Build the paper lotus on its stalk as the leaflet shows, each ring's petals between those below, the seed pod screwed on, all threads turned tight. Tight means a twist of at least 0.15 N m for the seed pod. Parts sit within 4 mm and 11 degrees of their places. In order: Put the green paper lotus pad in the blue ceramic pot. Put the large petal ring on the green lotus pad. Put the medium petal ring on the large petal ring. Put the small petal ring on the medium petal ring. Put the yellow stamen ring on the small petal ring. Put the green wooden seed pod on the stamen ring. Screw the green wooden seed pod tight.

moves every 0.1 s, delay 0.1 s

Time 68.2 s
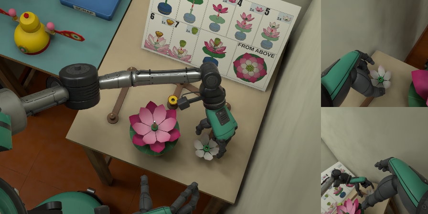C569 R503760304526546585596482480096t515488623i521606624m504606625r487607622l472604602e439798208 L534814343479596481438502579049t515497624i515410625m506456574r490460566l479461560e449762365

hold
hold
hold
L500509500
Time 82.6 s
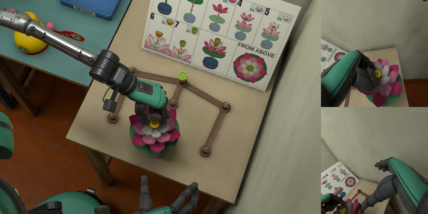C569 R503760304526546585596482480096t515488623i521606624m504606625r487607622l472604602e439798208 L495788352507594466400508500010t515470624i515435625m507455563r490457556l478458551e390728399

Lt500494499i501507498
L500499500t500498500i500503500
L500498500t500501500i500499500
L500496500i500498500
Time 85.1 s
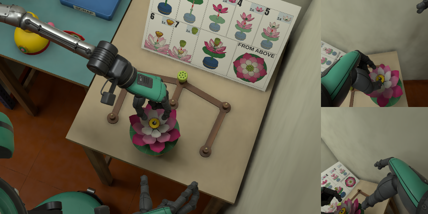C569 R503760304526546585596482480096t515488623i523606624m506606625r490540568l479538563e439798208 L495778352507594466400508500022t514478625i515426626m506457575r490460566l479461560e389724398

Rl500500498 Lt501527498i506477498m499451544
Lt501521497i506481497m500444526
Lt500512498i504490498m502467508
Lm502482500
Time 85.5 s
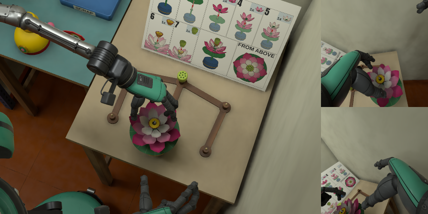C569 R503760304526546585596482480096t515488623i523606624m506606625r490540566l479539560e439798208 L495778352507594466400508500094t515509624i522396625m505404626r490460566l479461560e389724398

hold
hold
R502511506499496501500 L505499511501496501500t500498501i500502501m500503500
R504524513499491502500 L511499525502492502500t500492501i500508501m500509500
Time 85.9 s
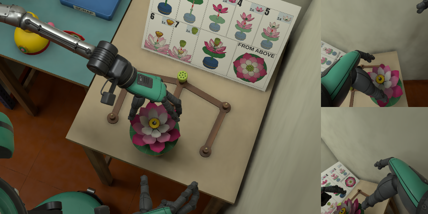C569 R503760304526546585596482480096t515488623i523606624m506606625r490540566l479539560e439798208 L495778352507594466400508500096t515512623i523394624m507394626r490460566l479461560e389724398

R506536519498487503500 L517500537504488503500t500489501i500511501m500511500
R506543523497483504500 L520501545505485504500t500487501i500512500m500511500
R507545524497481505500e520488485 L520504547506483505500i500511500m500512500
R507544522498481505500e525485487 L519507545506482504500t500495499i500511500m500512500
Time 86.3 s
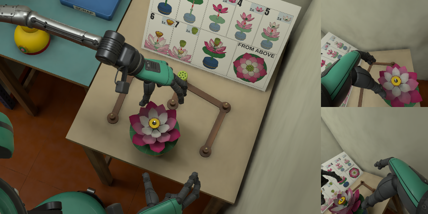C569 R504776313506550587599487501096t515488623i523606624m506606625r490540566l479539560e444795203 L503778368508596473402503482076t515499626i523408626m506407626r490460566l479461560e393734399

R507542519498481505500 L518510541507481504500t500497498i500511500m500512500e519529497
R506541518497482505500 L517514538507481505500t500492500i500511500m500511500
R506540518497483504500 L516518535507482504500t500489500i500505500m500505500
R505543518498485504500 L515525534507482504500t500489500i500504500m500504500
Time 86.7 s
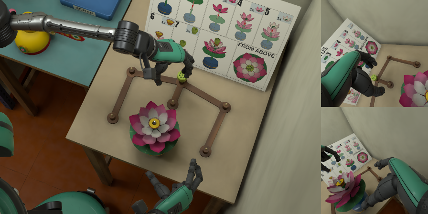C569 R505794321480552583596494527096t515488623i523606624m506606625r490540566l479539560e455788201 L510783385507598483410499457055t515492625i523422626m506422626r490460566l479461560e401746397

R505547516498487503500 L513532531507482504500t500499500i500503500m500503500
R504548514498489503500 L512539526506482504500t501490499i500509499m500508498r500500498l500499498
R504541509498491502500 L509545519506482504500t500497500i500501500m500500499r499500500l500500499
R503530505499493502500 L506547512506483504500t500491499i500502499m500502499r500500499
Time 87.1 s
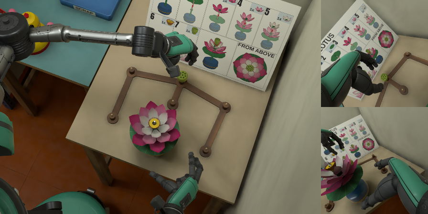C569 R507811327464553577590499543096t515488623i523606624m506606625r490540566l479539560e462784204 L515795396504600491421498438043t515485625i523426625m506427625r490460566l479461559e408753394

R502516502499496501500 L503539505506487503500t499501500i500496500m500496501r500500501l500500501
L501528501504491502500m500498501
L500515500
R499500499 L499505500
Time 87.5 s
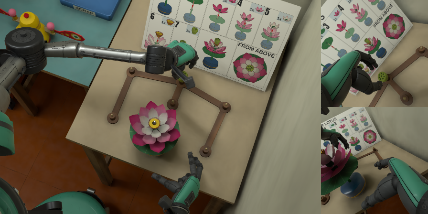C569 R507819328458553574588501548096t515488623i523606624m506606625r490540566l479539560e465782208 L516812399500600498435498424041t515481624i523425625m506425625r490460566l478461559e414762389

L499500499501500500500
hold
hold
R496506508e501500506 L501509500
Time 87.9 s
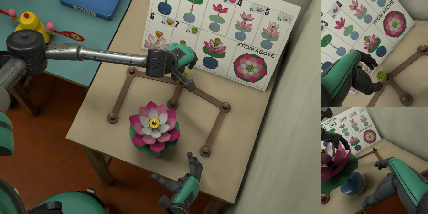C569 R507819328458553574588501548096t515488623i523606624m506606625r490540566l479539560e465782207 L516813399500600499435499424041t515481624i523425625m506425625r490460566l478461559e414762389

R491513516 L501518500
R487517522 L500522500
R486516524 L500519501t500497500i500502500m500503500
R487512521 L500511500t500491500i500508500m500509500
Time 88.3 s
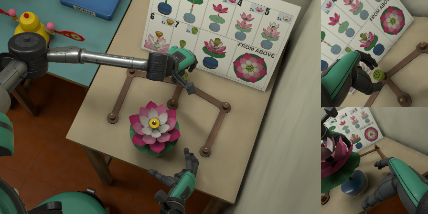C569 R504825335458553574587501548096t515488623i523606624m506606625r490540566l479539560e464784215 L516820399499600499435499424041t515481624i523425625m506425625r490460566l478461559e414765387

R490508517 Lt500498500i500502500m500502500
R492504514 Lt501493499i500503500m500503499r500500499l501500499
R492502513 Lt500499500i500502500m500503500r500500501l501500500
R492501513 Lt500497500i500504500m500505500r500500501
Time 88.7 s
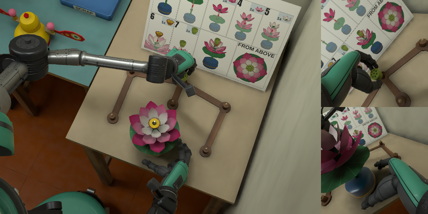C569 R500828341458553574587501548096t515488623i523606624m506606625r490540566l479539560e462785219 L516822399500600499435499424032t515476624i523429625m507430625r490460566l479461559e414765387

R492500514 Lt500502500i500504500m500499500
R492500514 Lt500499500i501500500m500501500
R493500512 Lt501490498i500503499m500505498r500500498l500500499
R496500507 Lt501484496i499506498m499509497r500500497l500500497
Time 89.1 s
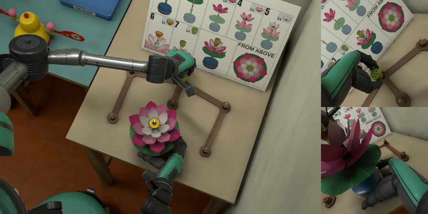C569 R496828348458553574587501548096t515488623i523606624m506606625r490540566l479539560e460786225 L516822399500600499435499424028t515475624i524432625m507432625r490460567l479461559e414765387

L500500500t501488497i499505499m499506498
Lt501487497i499506499m500507498r500500497l501500497
Lr500500497
Rt500503501i500494501m500497500 L499498500t501486496i499508498m500508497r500500497l501499498
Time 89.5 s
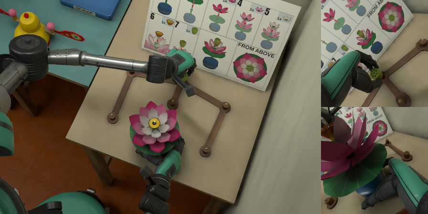C569 R496828349459553574588501548096t515488623i523606624m506606625r490540566l479539560e460786226 L516822399500600499435499424025t515473624i524433625m506433625r490460563l479461556e414765387

Rt500508501i500492501m500492500 L499489500t501485496m500509497r500500497l500500498
Rt500512501i501493501m500488500 L500478500500498500500l500500498
Rt500506500i501495500m500495500 L500465500500494500500t501484496i499508498r500499497l500500498e505489505
Rt500499500i500495500m500495500 L500457499500489500500l500499498e509488504
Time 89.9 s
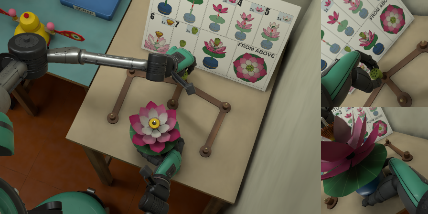C569 R495828349459553574588501548090t515494624i523598625m506599625r490540566l479539560e460786226 L516817400500600499436499423024t515473624i524433625m507433625r490460560l479460554e414764388

Rt500506501i500498500m500498500l500501499 L500450500500485500500t501482495i499509498m499509497r500499498
Rt500517502i499495501m500494500r500500498l501500498 L500446499500484500500t501480494m499510496r500499498l500499499
Rt500526502i499492502m500491500r500500497l501500497 L499445497500483501500i498510497l500499499
Rt500526502i499490502m500490500l501500497 L497447492500482501500r499499499
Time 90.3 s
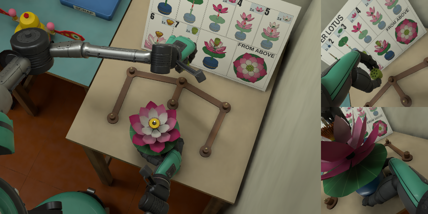C569 R495828349459553574588501548087t516495624i524596625m506596625r490540565l479539559e460787226 L516798399500600499452500413024t515472624i524434625m506434625r490459557l479459552e418760389

Rt500525501i500489501m500488500r500500497 L494453484500481501500r499499499
Ri500488501r500500497l501500497 L492461478500481501500
L491474476500484500500e518494494
Ri499489501r500500497l500500498 L493484475500487500500e509475505
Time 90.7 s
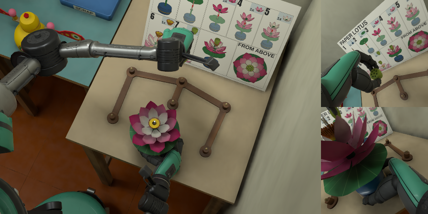C569 R495828349459553574588501548085t515496624i524596626m506595625r490540561l479539555e460787226 L514777392500600499479499402024t515472624i523434625m506434625r490458556l478458551e429756385

Rl500500498 L492490476500489501500e504455513
R500500501 L489492475499488501500e503446513
R500502500r500501498l500501498 L486497470499487501500e505448507
R500503500 L485499465499487501500e508451501
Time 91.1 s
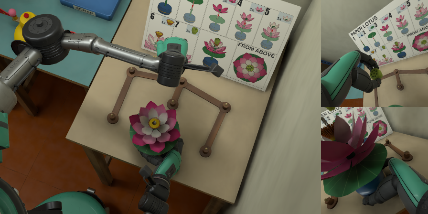C569 R495828349459553574588501548085t515496624i524595626m506595625r491540558l479539553e460786226 L510773384501600500493500400024t515472624i523434625m506434625r490458556l478458551e430742389

L483500459499485501500e513452494
Rr499501499l500501499 L481501453499483501500e515456490
L480501451499483500500e520461485
L479503452499483501500e519468481
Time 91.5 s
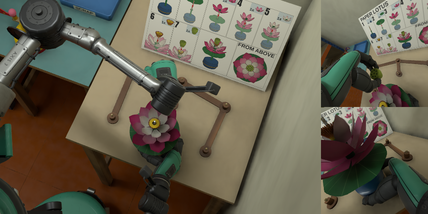C569 R495828349459553574588501548085t516496624i524595626m506595625r490541557l479540552e460786226 L503772367501600500515500401024t515472624i523434625m506434625r490458556l478458551e435723388

Rt498525501r500502499l500501499 L483507462499487501500e517478483
L490511476500491501500e512488488
L495510488e507494493
Le503498497
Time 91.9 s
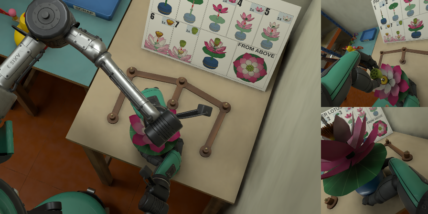C569 R495828349459553574588501548085t516496624i524595626m506595625r490543556l478542551e460786226 L496775351501600501534501406024t515472624i523434625m506434625r490458556l478458551e442713381

hold
L500500501499500501500
hold
hold
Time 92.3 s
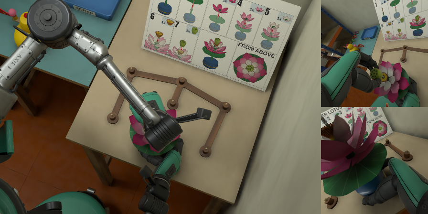C569 R495828349459553574588501548085t516496624i524595626m506595625r490543556l478542551e460786226 L495776351500600500534500406024t515472624i523434625m506434625r490458556l478458551e442713381

L501503500
L501505500499500499500e500497499
L500508500e499494499
L500508500e500494498
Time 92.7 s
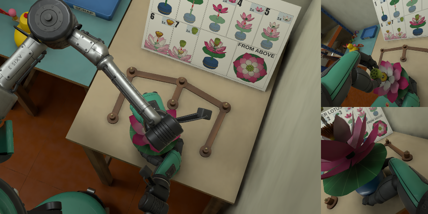C569 R495828349459553574588501548085t516496624i524595626m506595625r490543556l478542551e460786226 L496777351500600500534500406024t515472624i523434625m506434625r490458556l478458551e442713381

L500510500e502499498
L500510501
L500507501
hold
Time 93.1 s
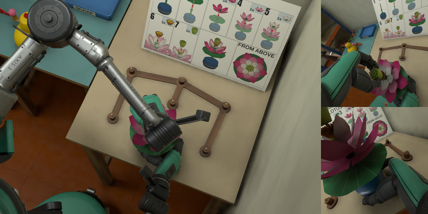C569 R495828349459553574588501548085t516496624i524595626m506595626r490543556l478542551e460786226 L496781351501600500534499406024t515472624i523434625m506434625r490458556l478458551e442712380

hold
L500501500500511500500t501479493m500510497r500499500
L500501500499525500500
L500501501499539500500t501478493e479496514
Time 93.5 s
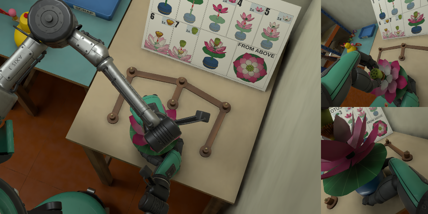C569 R495828349459553574588501548085t516496624i524595626m506595625r490543556l478542551e460786226 L496781351501600500529499404024t515472624i523434625m506434625r490458556l478458551e442712380

Rt497525501m501489500 L500502501500550500500t501479493i499511497m500511496
L500502500500557500500
L499502501499560500500i499510497e448510528
L499502500499562500500
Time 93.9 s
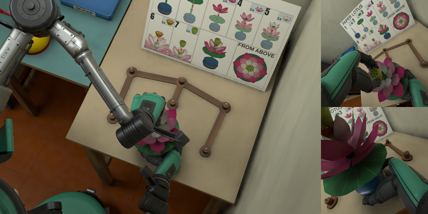C569 R495828349459553574588501548085t516496624i524596626m506596626r490543556l478542551e460786226 L496781351499600499455499411023t514472624i524434625m506434625r490457556l478458551e425713391

L499501500499562499500
L499501501500559499500t501480494m500510497
L499502501500555499500
L500502500499551499500
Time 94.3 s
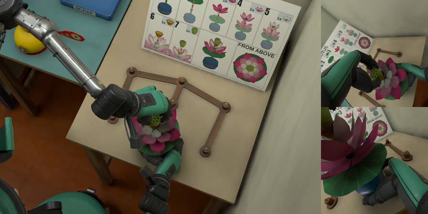C569 R495828349459553574588501548085t516496624i524596626m507595626r490543556l478542551e460786226 L495781351498600500403498475023t514472624i524434625m506434625r490457556l478458551e403723398

L500502501499548499500
L500502501499547500500
L500501501499546500500t502481494i498509498
L500501501499546500500
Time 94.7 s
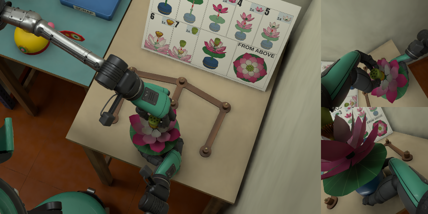C569 R495828349459553574588501548085t516496624i524596626m507596626r490543556l478542551e460786226 L495781351499600500409498542023t514472624i524434625m506434625r490457556l478458551e399726399

L500502501499547500500t503481494
L500502501499551500500
L500502501499555500500
L501502500500558500500
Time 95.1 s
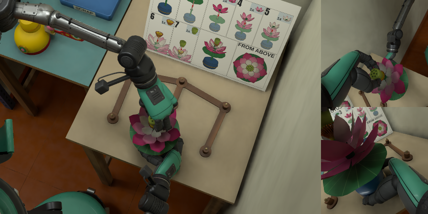C569 R495828349458553574588501548085t516496624i524596626m507596626r490543556l478542551e460786226 L496781352500600501457499590024t515472624i523434625m506434625r490457556l478458551e411723397

L501501500500561501500
L501501500500562501500e554496479
L500502500500561501500
L500501499500559501500e545493474
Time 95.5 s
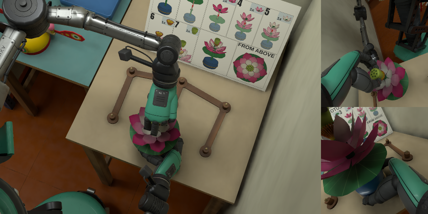C569 R495828349458553574588501548085t516496624i524596626m507596626r490543556l478542551e460786226 L496781351501600501539499592024t515472624i523434625m506434625r490457556l478458551e431722390

L500501499500556501500t500487496i499507498m500507498
L500501500500546501500t500496499i500502499m500502499e526492480
L500501500500530501500t500501500i500499500m500499500
L501500500500505501500i500498500m500498500
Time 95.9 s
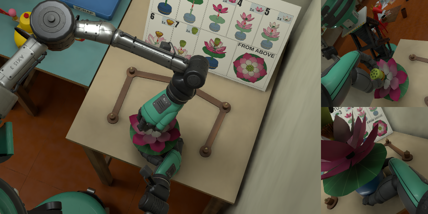C569 R495828349458553574588501548085t516496624i524596626m507596626r490543556l478542551e460786226 L496781351501600500590499544025t515474624i524434625m506434625r490457556l478458551e442719382

L501500500500481501500t500501500i500497500m500497500
L500500501500462500500t500501500i500497500m500497500
L499500501500450500500t500502500i500497500m500497500e468502522
L499499501500443500500t500502500i500499500
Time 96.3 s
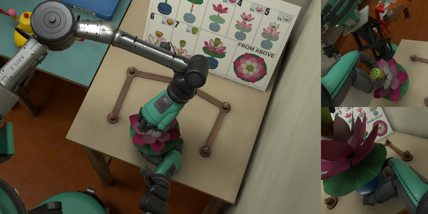C569 R495828349458553574588501548085t516496624i524595626m507595626r490543556l478542551e460786226 L496782351501600501571499570030t515476624i524430625m506430625r490457556l478458551e436721387

L499499501499440500500e450502526
L499499501499438500500r500502504l500502504
L499499501500439500500r500501504l500501503
L499499500500441499500r500502507l501502506
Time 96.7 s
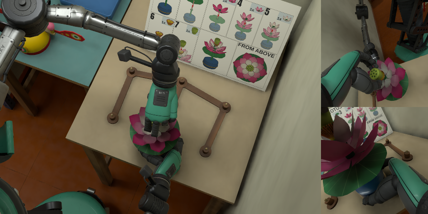C569 R495828349458553574588501548085t516496624i524596626m507596626r490543556l478542551e460786226 L496782352500600501504499600033t515477624i524429625m506429625r490458557l478459552e421722394

L500500499500443499500l501501504e453508510
L500499499499448499500r500501505l501501504
L500499499499452499500r500500502
L500500499500454499500r500500502
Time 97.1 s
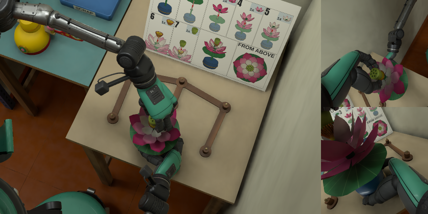C569 R495828349458553574588501548085t516496624i524596626m507596626r490543556l478542551e460785226 L495782352499600500425500567033t515477624i524429625m506429625r490460565l479461558e400726399

L500499499501455499500l500500501
L501499500501455499500
L501499500501453500500
L501499500501450500500
